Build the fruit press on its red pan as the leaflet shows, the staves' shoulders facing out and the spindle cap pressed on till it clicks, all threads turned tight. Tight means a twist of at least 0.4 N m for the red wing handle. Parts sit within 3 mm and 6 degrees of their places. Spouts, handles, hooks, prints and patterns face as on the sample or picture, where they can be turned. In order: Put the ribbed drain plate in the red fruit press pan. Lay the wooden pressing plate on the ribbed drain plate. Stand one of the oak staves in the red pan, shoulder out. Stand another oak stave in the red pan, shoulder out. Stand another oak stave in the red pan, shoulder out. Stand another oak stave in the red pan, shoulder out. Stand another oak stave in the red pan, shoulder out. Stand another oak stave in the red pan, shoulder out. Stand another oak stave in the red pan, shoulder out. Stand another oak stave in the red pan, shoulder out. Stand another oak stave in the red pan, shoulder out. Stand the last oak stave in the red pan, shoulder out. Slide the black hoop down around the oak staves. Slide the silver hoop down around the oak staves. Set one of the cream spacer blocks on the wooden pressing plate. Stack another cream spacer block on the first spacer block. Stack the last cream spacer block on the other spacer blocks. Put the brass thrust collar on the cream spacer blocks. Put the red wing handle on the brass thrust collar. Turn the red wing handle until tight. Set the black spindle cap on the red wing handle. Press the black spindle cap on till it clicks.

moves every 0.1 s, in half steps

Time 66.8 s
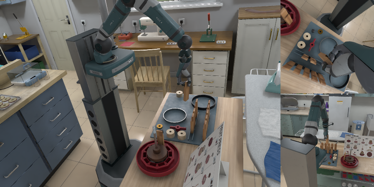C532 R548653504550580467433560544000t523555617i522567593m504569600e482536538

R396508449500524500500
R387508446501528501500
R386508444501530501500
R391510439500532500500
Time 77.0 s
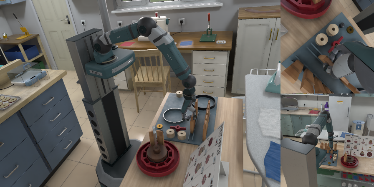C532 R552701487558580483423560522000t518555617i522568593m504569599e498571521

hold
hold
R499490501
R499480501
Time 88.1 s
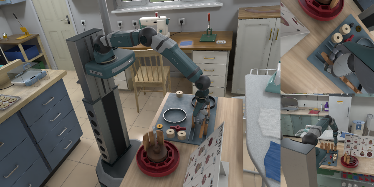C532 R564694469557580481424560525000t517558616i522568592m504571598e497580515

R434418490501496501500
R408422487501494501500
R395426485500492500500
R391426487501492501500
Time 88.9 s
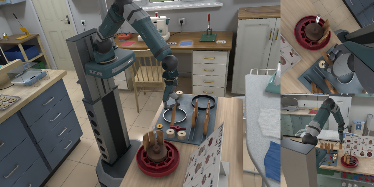C532 R524658464559580487422561517000t517558616i522568592m504571598e471539517

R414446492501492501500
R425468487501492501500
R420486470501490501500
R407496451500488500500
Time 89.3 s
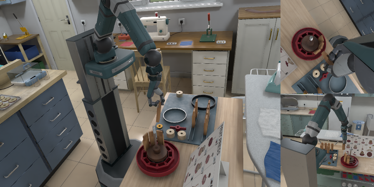C532 R506650461559580491421560512000t517558616i522568592m504571598e459531519

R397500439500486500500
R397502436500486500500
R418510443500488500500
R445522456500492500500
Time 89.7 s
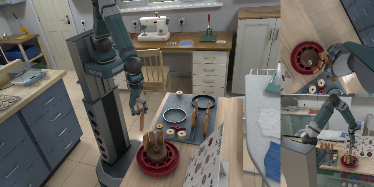C532 R485651448560580497420560504000t517558616i522568592m504571598e450532512

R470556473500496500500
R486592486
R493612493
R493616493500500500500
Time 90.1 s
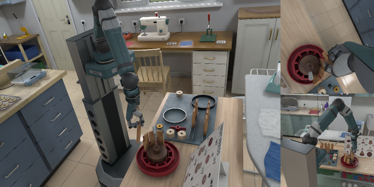C532 R481668444560580499420560502000t517558616i522567592m504571598e452542502

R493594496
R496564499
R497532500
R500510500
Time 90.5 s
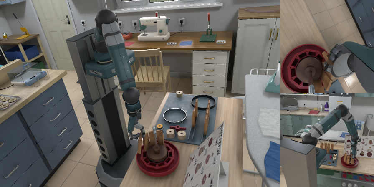C532 R480683443560580499420560502000t517558616i522567592m504571598e454552495

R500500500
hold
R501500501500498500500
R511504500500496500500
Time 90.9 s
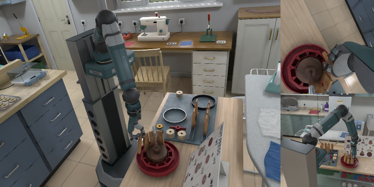C532 R480683443560580499420560502000t517558616i522567592m504571598e454552495

R521510499500494500500
R525514497500494500500
R524516499499494499500
R517516500
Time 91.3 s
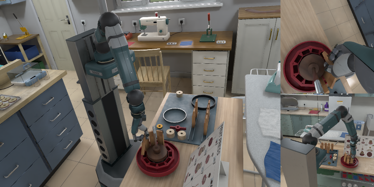C532 R485686443560580501420560498000t517558616i522567592m504571598e457555494

R508516500500498500500
R503518500
R500518500
R497516500
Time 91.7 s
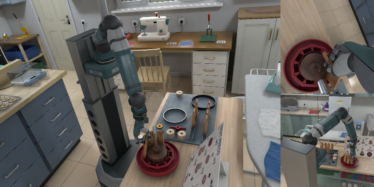C532 R486690443560580502420560497000t517558616i522567592m504571598e458558493

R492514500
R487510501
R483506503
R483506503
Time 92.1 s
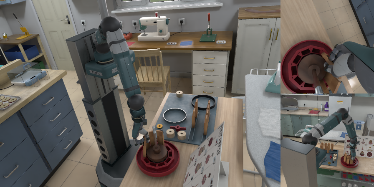C532 R484692444560580502420560497000t517558616i522567592m504571598e457559491

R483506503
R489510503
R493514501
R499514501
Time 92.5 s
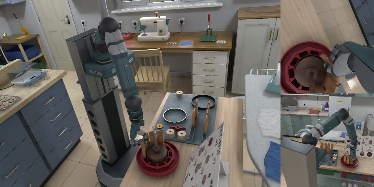C532 R481694444560580501420560497000t517557616i522567591m504571598e456559491

hold
hold
hold
Rt502484507i500499500m500499500
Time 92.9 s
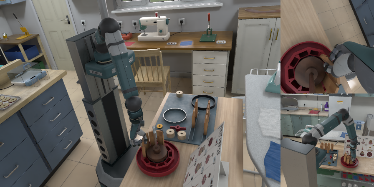C532 R481694444560580501420560497000t517557616i522567591m504571598e456560491

hold
Rt503483507
R500500500t501487504i500501500m500501500
Rt498492502
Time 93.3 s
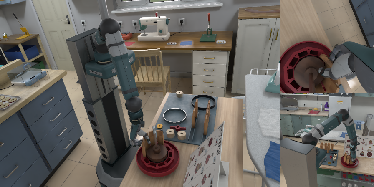C532 R481695444560580502420560497016t520537624i522567591m504570598e456560490

Rt497497500
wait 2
Rt500502499
Rt499503499
Rt499503499
hold
R500498500t499499501
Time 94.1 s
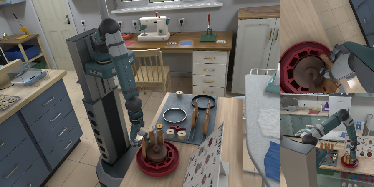C532 R481695444560580502420560497015t516539623i522567591m504571598e456560490

R497484500
R494468500t499498501
R496456501
R501450501
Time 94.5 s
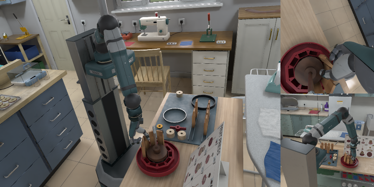C532 R480689444560580502420560497017t515537624i522567591m504571598e455556492

R511450509500502500500
R523454520500504500500
R539470537500506500500
R561488553500508500500
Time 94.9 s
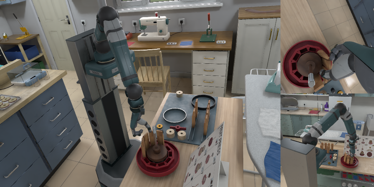C532 R485680448560580500420560500017t515537624i522567591m504571598e456548498

R580500567500510500500
R594502575500512500500
R597504567500512500500
R599508551500512500500
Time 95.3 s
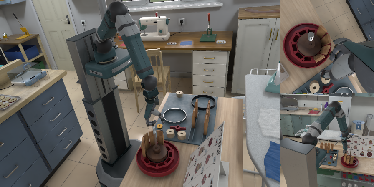C532 R504680463560580494421561506017t515537624i522567591m504571598e468547506

R609514536500512500500
R619516529500510500500
R623516528500510500500
R624516529500510500500
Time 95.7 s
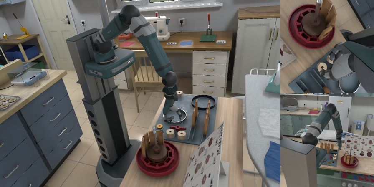C532 R529683470559580490421560513017t515537624i522567591m504571598e481554512

R623516530500510500500
R621516532500510500500
R617516533499508499500
R612516533499506499500
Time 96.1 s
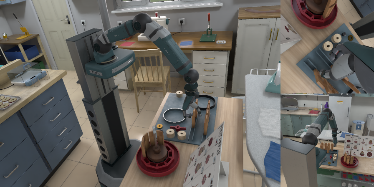C532 R555687477558580486422560519017t515537624i522567591m504571598e494567518

R586512527499506499500
R559510520
R530504510500502500500
hold
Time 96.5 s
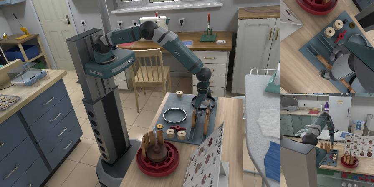C532 R569689481558580484423560522017t515537624i522567591m504571598e500576521

hold
hold
hold
hold
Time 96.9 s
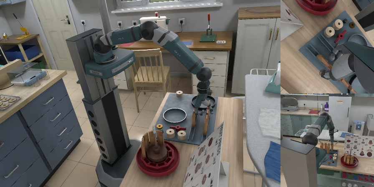C532 R569689481558580484423560522017t515537624i522567591m504571598e500576521

R500516497t500501500
R500532497499502499500
R500544497
R501544499
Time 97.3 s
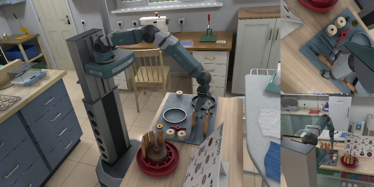C532 R569696481558580483424561522016t515538624i522567591m504571598e501581521

R503538500
R507526499500500500500
R504514499
hold
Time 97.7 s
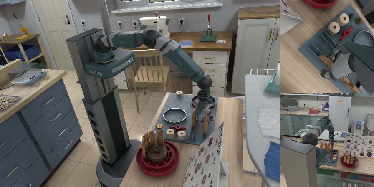C532 R570701480558580483424561522016t515538624i522567591m504571598e502587520

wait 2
Rt502495500
Rt500495500
Rt502513497
Rt501515496
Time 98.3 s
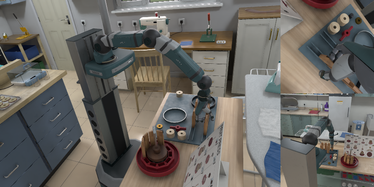C532 R570701480558580483424561522020t516534624i522567591m504571598e502587520

Rt502514495
Rt503514494
Rt503513494
Rt503513494
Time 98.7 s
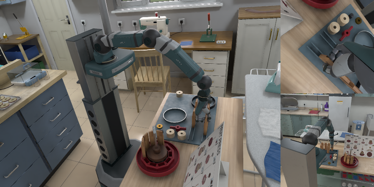C532 R570701480558580483424561522000t519556617i522567591m504571598e502587520

Rt502510495
Rt502511494i500499500m500499500
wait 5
R500492500
R500484500
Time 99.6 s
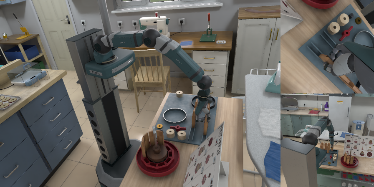C532 R570700480558580483424561522000t519558617i522568591m504572598e502586520

R500480500
R500482500
R500480500
R500482500
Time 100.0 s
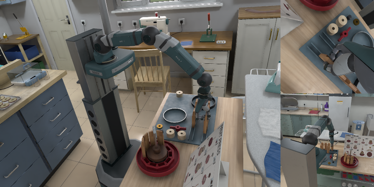C532 R570696480558580483424561522000t519558617i522568591m504572598e502583521

R500488500
hold
hold
hold
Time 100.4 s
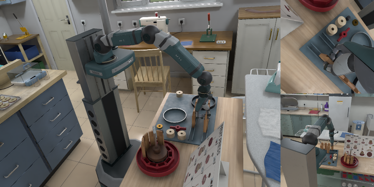C532 R570695480558580483424561522000t519558617i522568591m504572598e501582521

R492478486500496500500
R483454466500490500500
R469434440500484500500
R455424421500478500500
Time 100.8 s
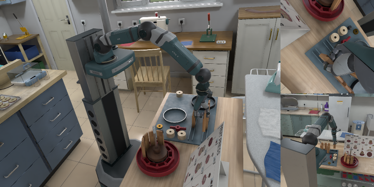C532 R567686474559579487422561517000t519558617i522568590m504572598e498576518

R445422411500474500500
R440426408501474501500
R438444418501476501500
R435464426500476500500
